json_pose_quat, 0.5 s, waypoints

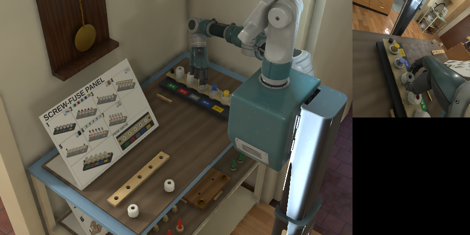R 536 -374 98, 0 2 -100, -66 75 1, 30, tips 15 25 124, 23 70 125, 6 68 125, -10 40 66, -22 39 59. Base. Camera -353 931 1309, 46 -58 -67, -79 -62 0
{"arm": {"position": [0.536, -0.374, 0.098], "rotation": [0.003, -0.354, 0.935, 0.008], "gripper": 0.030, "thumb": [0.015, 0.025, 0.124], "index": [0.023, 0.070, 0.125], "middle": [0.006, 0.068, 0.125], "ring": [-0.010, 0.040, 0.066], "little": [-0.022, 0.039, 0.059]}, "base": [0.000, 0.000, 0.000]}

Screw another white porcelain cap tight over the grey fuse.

{"arm": {"position": [0.535, -0.376, 0.096], "rotation": [-0.001, -0.289, 0.957, 0.004], "gripper": 0.011, "thumb": [0.019, 0.056, 0.113], "index": [0.022, 0.055, 0.121], "middle": [0.006, 0.056, 0.120], "ring": [-0.010, 0.040, 0.063], "little": [-0.021, 0.040, 0.056]}}
